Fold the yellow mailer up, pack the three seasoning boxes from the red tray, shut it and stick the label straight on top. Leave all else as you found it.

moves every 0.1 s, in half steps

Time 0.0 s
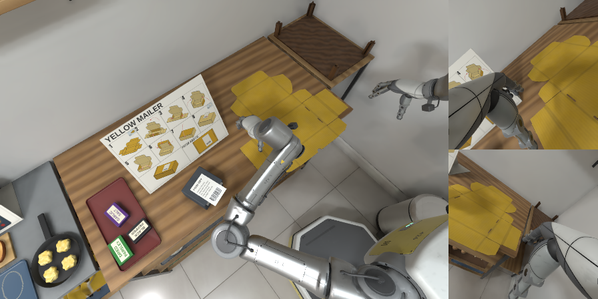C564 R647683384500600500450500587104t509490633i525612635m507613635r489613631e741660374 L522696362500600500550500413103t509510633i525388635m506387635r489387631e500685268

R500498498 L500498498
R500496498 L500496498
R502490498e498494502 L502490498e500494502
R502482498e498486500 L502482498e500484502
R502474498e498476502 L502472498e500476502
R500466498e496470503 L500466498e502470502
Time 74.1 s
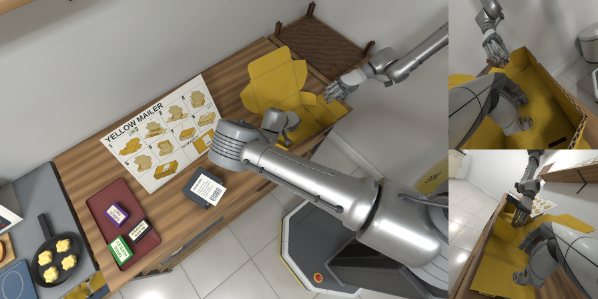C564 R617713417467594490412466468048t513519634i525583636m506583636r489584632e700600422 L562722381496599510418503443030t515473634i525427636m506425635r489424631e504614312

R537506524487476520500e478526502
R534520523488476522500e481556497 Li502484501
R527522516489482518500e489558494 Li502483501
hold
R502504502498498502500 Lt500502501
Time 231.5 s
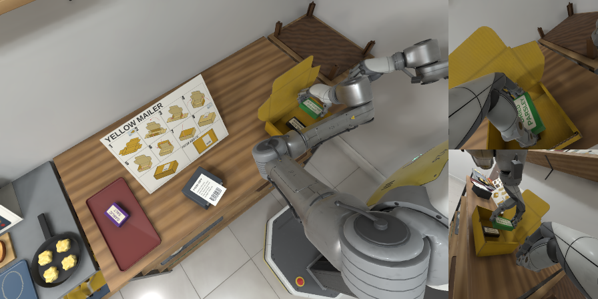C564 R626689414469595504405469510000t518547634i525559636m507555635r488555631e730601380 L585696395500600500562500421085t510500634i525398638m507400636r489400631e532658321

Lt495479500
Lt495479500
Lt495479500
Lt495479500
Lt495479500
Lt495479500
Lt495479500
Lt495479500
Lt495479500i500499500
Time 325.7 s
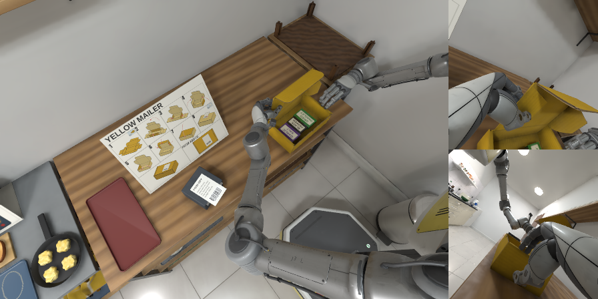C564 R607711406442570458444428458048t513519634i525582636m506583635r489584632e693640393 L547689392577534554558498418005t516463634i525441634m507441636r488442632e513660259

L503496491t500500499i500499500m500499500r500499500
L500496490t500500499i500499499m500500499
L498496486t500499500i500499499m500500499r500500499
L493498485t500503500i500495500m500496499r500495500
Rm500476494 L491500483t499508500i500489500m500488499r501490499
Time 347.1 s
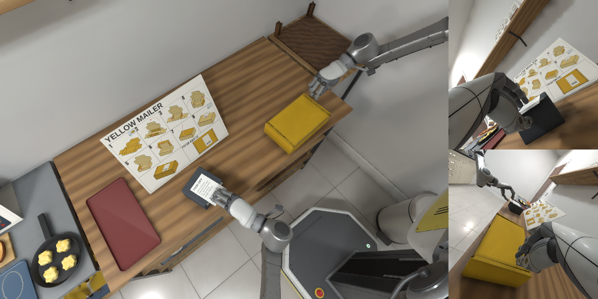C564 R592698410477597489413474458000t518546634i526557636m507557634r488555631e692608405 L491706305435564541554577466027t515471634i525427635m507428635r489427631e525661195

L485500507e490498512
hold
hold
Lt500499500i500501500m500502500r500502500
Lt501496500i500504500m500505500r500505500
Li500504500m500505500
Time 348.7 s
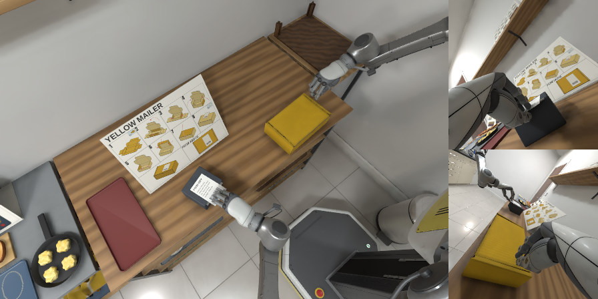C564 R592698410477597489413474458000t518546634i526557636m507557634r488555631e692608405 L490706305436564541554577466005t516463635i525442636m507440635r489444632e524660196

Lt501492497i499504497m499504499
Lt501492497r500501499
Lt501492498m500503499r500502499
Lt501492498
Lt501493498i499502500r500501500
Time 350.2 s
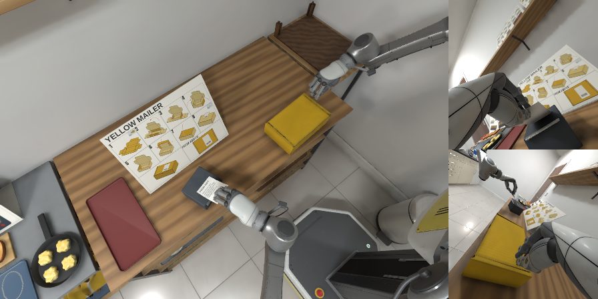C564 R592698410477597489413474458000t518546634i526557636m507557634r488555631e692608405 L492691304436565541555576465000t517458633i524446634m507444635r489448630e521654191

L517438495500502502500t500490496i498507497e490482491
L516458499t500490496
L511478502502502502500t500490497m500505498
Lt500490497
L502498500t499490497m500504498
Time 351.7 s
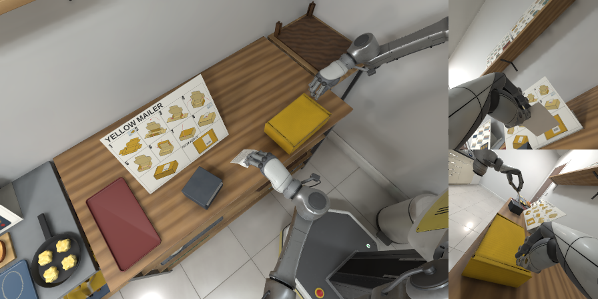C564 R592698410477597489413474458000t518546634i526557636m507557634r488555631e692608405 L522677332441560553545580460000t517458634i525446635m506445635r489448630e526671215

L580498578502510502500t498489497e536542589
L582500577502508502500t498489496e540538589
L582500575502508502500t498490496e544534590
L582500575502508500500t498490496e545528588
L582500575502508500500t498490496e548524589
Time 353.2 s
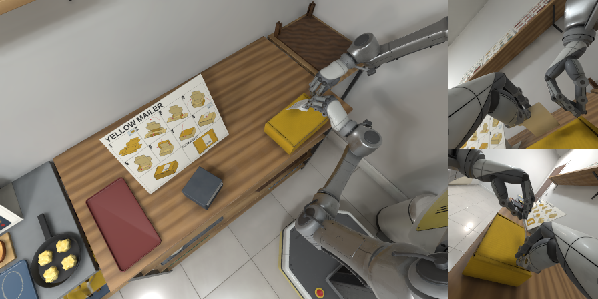C564 R592698410476597489413474458000t518546634i526557636m507557634r488555631e692608405 L579683388446557562538582457000t517458633i525446635m506445635r489448630e565683275

Lt497490497
Lt497490496
Lt497490496
Lt497490496
L497498496t497490497
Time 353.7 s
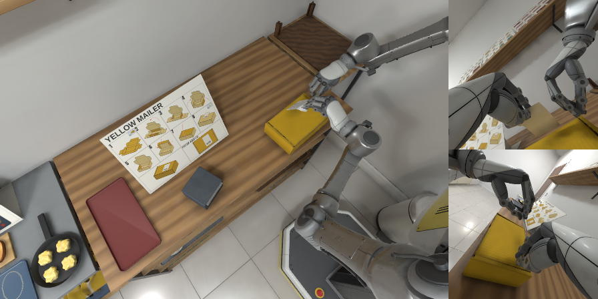C564 R592698410477597489413474458000t518546634i526557636m507557634r488555631e692608405 L579683388446557562538582457000t517458633i525446635m506445635r489448630e565683275

Lt497490497
Lt497490497
Lt497490496
Lt497490496
L500508498t497491497
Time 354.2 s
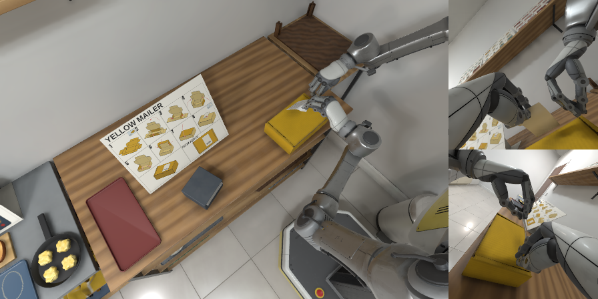C564 R592698410477597489413474458000t518546634i526557636m507557634r488555631e692608405 L579683388446557562538582457000t517458633i525446634m506445635r489448630e565683274

L499522496t497491497i498506497
L497528496t497492497
L497522496t497491498
L503518491t497492498i499506498
L511522484t497492498
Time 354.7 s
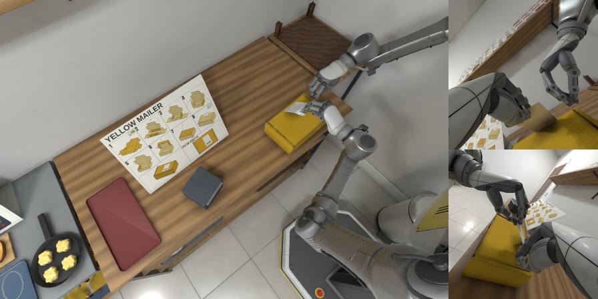C564 R592698410477597489413474458000t518546634i526557636m507557634r488555631e692608405 L579689387446557562538582457000t517458634i525446635m506445635r489448630e565683273

L517528479t497492497
L517532479t497492497
L513534482t497492497
L510536486t497492497
R480496487 L508534488t497492498m500503499
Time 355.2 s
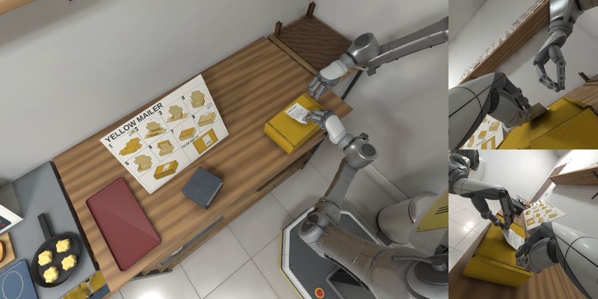C564 R592698410477597489413474458000t518546634i526557636m507557634r488555631e692608405 L583699383446557562538582457000t517459634i525447635m506445635r489448630e568685270

R446490467 L507530491t497492498
R427490452500498500500 L503520493t497492497
R428494449 Lt497492497
R442506455 L499500496t497492497
R455522461 Lt497491497i499505498
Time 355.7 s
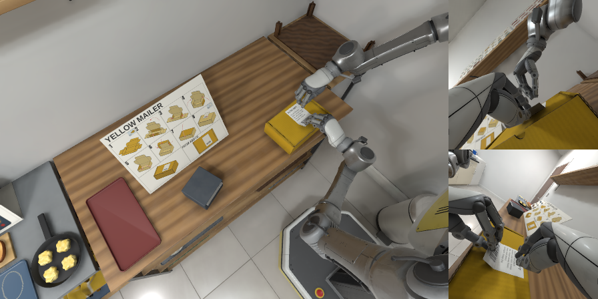C564 R576698399477597488413474458000t518546634i526557636m507557634r488555631e680610406 L583702382446557562538582457000t517459634i525447635m507446635r489447631e569685269

R471530471 Lt497491497m500502499
R487528484 L500498498t497491497
R497526494 Lt497491497
R500526498 Lt497491497
R500520498 Lt497491497
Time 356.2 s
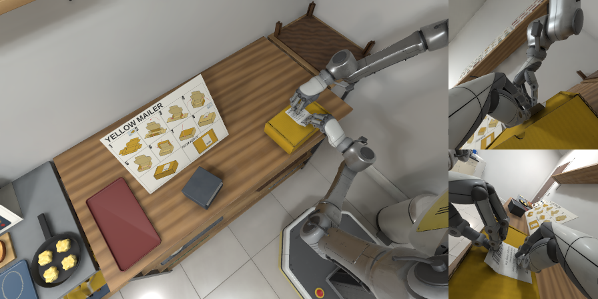C564 R573704397476596488413474458000t518549633i526558636m507557635r488555631e676616404 L583702382446557562538582457000t517459634i525447635m507446635r489447631e569685269

Rt501503499i498495499 Lt497491497
R499516496t501506497i498492497m500498499 Lt497491497
Rt501507497i498491497 Lt497491497i498506498
Lt497491497
Ri498492497 L500496500t498495499i499503499m500501500r500501500
L498494502t500499500i501500500m500500501r500500501
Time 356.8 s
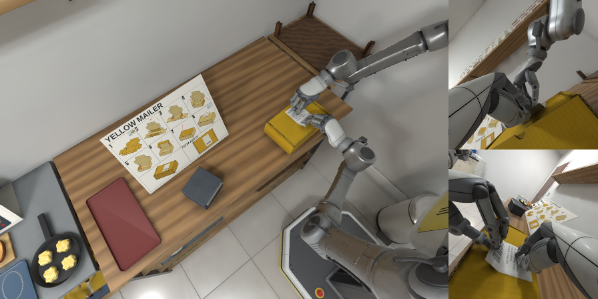C564 R573705397477597488413474458000t519550632i527558636m507557634r488555631e676616404 L583702382446557562538582457000t517459634i524447635m507445636r489447631e569685269

Ri498493497 L496492503t500501500i501499500m500499500r500499500
Rt501506497 L497492505i500499500
L497492505t500501499i500498499m500498499r500498499e496496511
Rt501505498i498493498 L498492502t500501500i500498500m500498500e496496511
R499512494t501505498i498494498 L500490500t499505500i500494500m500495500r500495500
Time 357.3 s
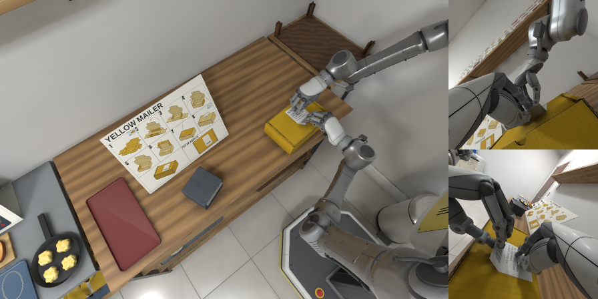C564 R573705397477597488413474458000t519550632i527558636m507557634r488555631e676617404 L583701383446557562538582457001t517462634i525445634m507443635r489445631e568685271

L500490500t499509500i500489501m500489500r500492500
Rt501504498 L500492500493500495500t498512499i500486501m500488500r500487500
L502494498483500485500t498513499i500487501m500488500r500485501
Rt501505498 L503496493476500478500t498510499i500492500
Ri498493498 L504494489471500474500
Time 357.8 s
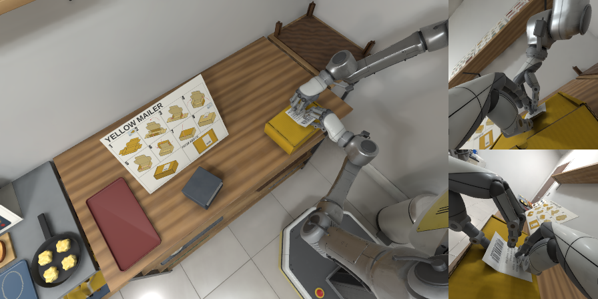C564 R573705397477596488413474458000t519550631i526558636m507557634r488555631e676617404 L583700384452568555545573449034t514478634i525428636m507428635r489428631e570685269

Rt501506499 L510492486471500474500e514502500
Ri498492497 L517492481471500473500e504496510
Rt501506499 L517494483476500478500t500503500e504496510
Ri497491497 L514494487
L507494491495500497500t500499500
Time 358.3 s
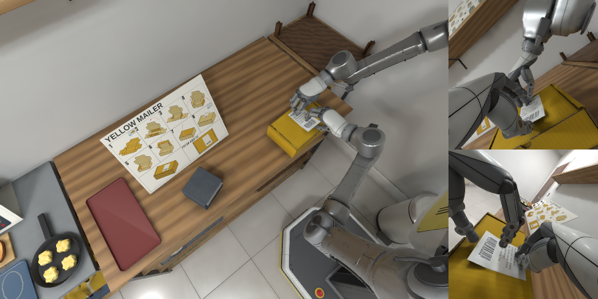C564 R573705397476596488413473458000t519552632i527559637m507557634r488555631e676617404 L586700380466585540556552436037t514480633i525427635m507427635r489426632e572685270

Lt501495501
Rt500506498i497489496 Lt501494501
Rt500506498 Lt501495500
Rt500506498 L498498500493500493500e494496513
Rt500505498 L496496501481500483500t500498500e486490525
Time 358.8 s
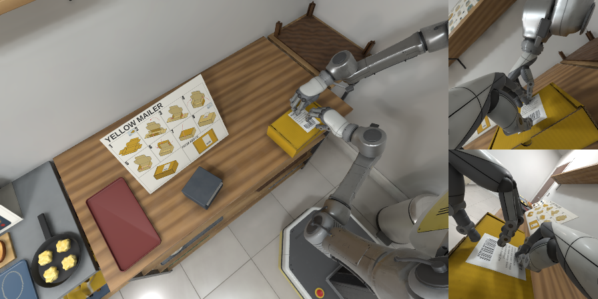C564 R573705397476596488413473458000t519552632i527559637m507558634r488555631e676617404 L586700380468587537557549434030t515473634i525427635m507427635r489426632e572685271

Rt500505498 L496494499476502478500e479486534
Rt500505498 L496494499474502478500e476482537
Rt500505498 L496498501474502478500e476480539
Rt500505498 L496500503474502478500e476478539
Rt500505498 L493510505474500478500
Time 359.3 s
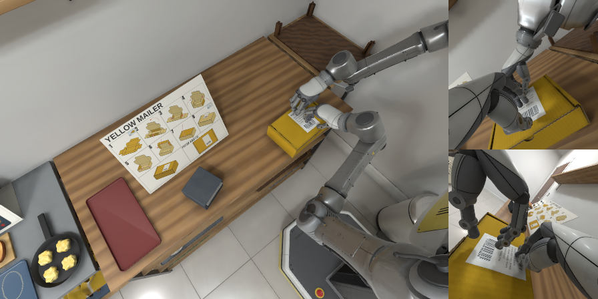C564 R573705397476596488413473458000t519552632i527559637m507558634r488555631e676617404 L586700380486598516563521425030t515473634i525427635m507427635r489426632e566681279

Rt500506498 L489522508476500480500e487482531
Rt500506498 L493524507483500485500e480484524
Rt500505498 L498520500e478490514
Rt500505498 L508512486e492500499
Rt500505498 L518506475e504506487
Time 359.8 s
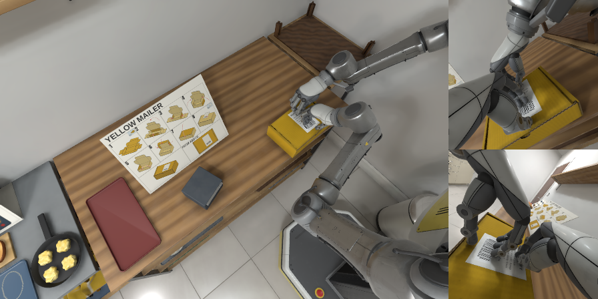C564 R573705397476596488413473458000t519552632i527559637m507558634r488555631e676617404 L586705380497600504564505424028t515471634i525426635m507427635r489426632e562678283

Rt500505498 L523504468m500499500e511510484
Rt500505498 L525504467e511510484
Rt500505498 L520502476t499507501
Rt500505498 Lt498512502
Rt500506498 L505502493t497517503
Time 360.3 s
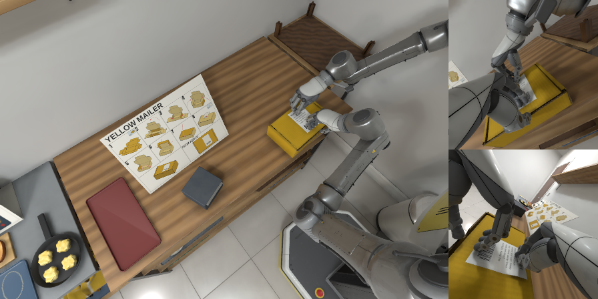C564 R573705397476596488413473458000t519552632i527559637m507558634r488555631e676617404 L591705374497600504564505424027t515469633i525426635m507426635r489426632e564680280

Rt500505498 Lt499506501
Rt500505498 Lt500499500
R502512500t500509497i496487495m499496499 Lm499501500
R509510505t502519491i495482492m499493497
R516510511t502525487i494479490m499492496
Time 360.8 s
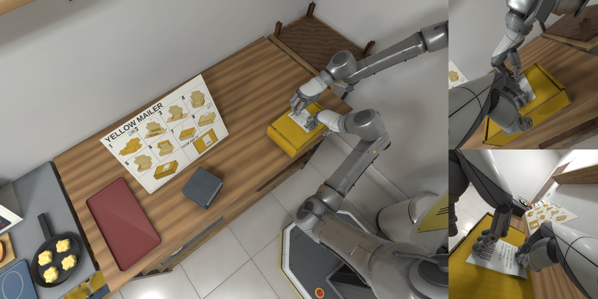C564 R573705397476596488413473458000t519553632i528559637m506557634r488555631e677617404 L591705374497600504564505424031t515473634i525426635m506426635r489426632e564680280

R521508517t502524487 Lt500499500
R521506519t502523488m500495498 Lm501500500
R516506522t502521488i494476489
R512506522t502521488
R510506523t502521488 Li500499500
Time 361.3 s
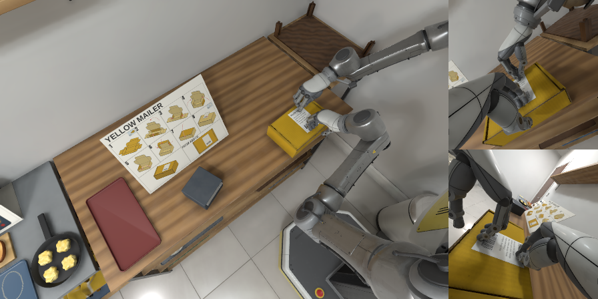C564 R577705402476596488413473458000t520556631i526562637m506551632r488555631e679617404 L591705374497600504564505424029t515473634i525427635m507427635r489426632e564680280

R510506521t502521488
R507506515t502521488
Ri495476490 Li500499501
Rt503512493i496481493m500501501
Rt501504497i499485496m500503502
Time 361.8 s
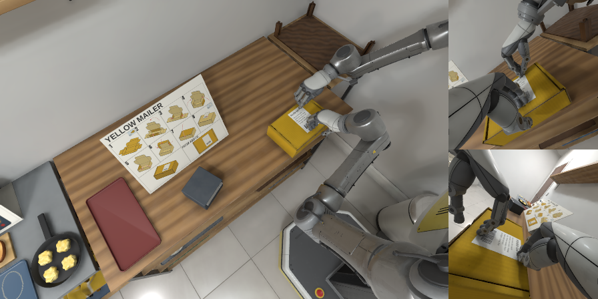C564 R578705405476596488413473458000t520555631i523563637m506551632r488555631e679617404 L591705374497600504564506424030t515473634i525426636m507427635r489426632e564680280

R500500500t499496500i501490498m501505503 L498496498
R506480499t499493500i499494498m501505502 L497476494i500499500
R511452504t499494501i499499500m501506503r500501500 L496452489500502500500t500502500i500498500m500498500r500498500
R522424512t498486502i502509502m500510502r500510502 L492440475505512503500t499505500i500495499m500494500r500494500
R538416518500498500500t495472502i503525503m501527503r500526502 L481442461511520506500t499508500i500492499m500491500r500491500
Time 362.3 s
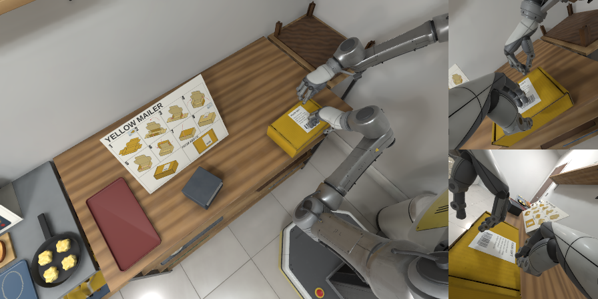C564 R580697407476597489413474458000t518545633i526560637m507558635r488558632e683609406 L590697372496600506562507422034t514475634i525424636m507424635r489424632e563680279

R549416524498496502500t494465501i500530501m500529501r501529500 L469444447514524508500t498510500i500490500m500490500r500490500e432500457
R556420531495492507500t496473500i499523499r501519499 L458446434514526510500t498511500i500490500m500490500r500490500e420498447
R567428537494490511500t498487499i498516498m499512499r500510498 L451450427512526508500t499509500i500492500m500491500r500491500e416496433
R567440535494488511500i498505496r500507499 L448456424511524506500i500495500e418492425
R544464521i499503497 L446458420511522506500e419486417
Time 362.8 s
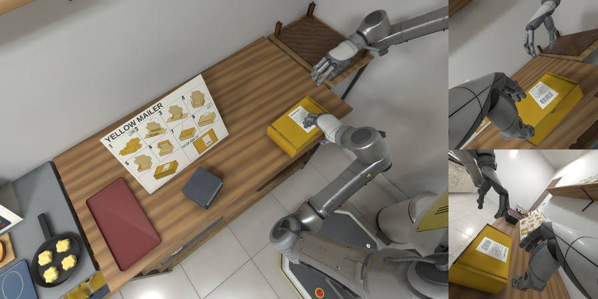C564 R595677415471594484418467453064t512510633i526590638m506590636r489589631e697598405 L579684356492598519542521412062t512489634i525410635m507409635r489409632e543679264

L448464424509518507500e429482419
Rt500501500 L465478451505510503500
hold
Rt500501501i500499500
L502500500
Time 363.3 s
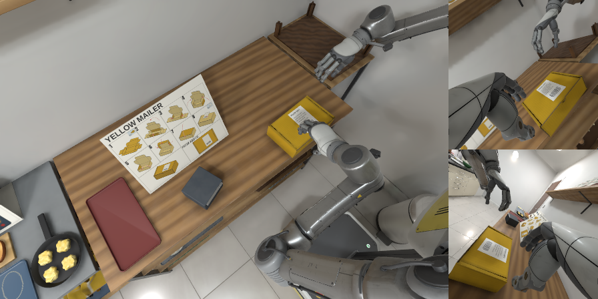C564 R597676416470594483419466452065t512510633i525592636m506591636r489592631e698597404 L572679347491597525534526409064t512489634i525409635m507409635r489408632e533677253

R502498498
hold
R499496494 L497500494
R499496494
L499498496
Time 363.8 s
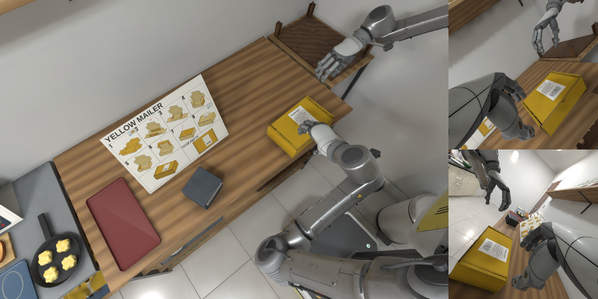C564 R597676416470594483419466452064t512510634i525591636m506591636r489592631e698597404 L572679347491597524534526409064t512489634i525409635m507409635r489408632e533677252

hold
hold
hold
hold
hold
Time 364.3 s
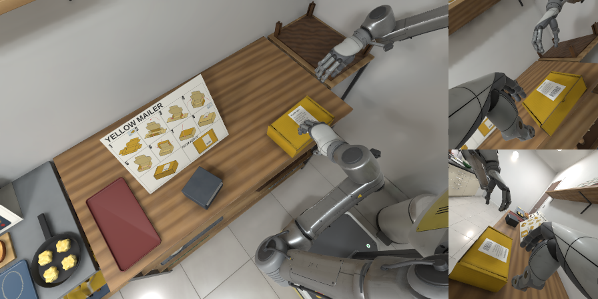C564 R597676416470594483419466452064t512510634i525591636m506591636r489592631e698597404 L572679347491597524534526409064t512489634i525409635m507409635r489408632e533677252

hold
hold
hold
hold
hold
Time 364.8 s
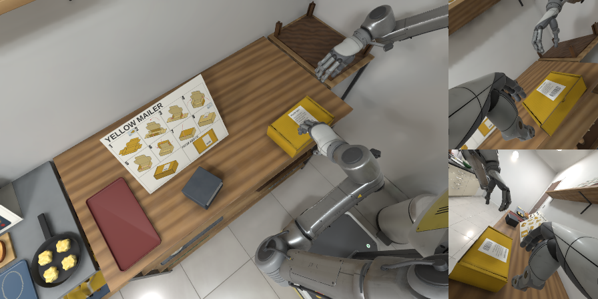C564 R597676416470594483419466452064t512510634i525591636m506591636r489592631e698597404 L572679347491597524534526409064t512489634i525409635m507409635r489408632e533677252

done
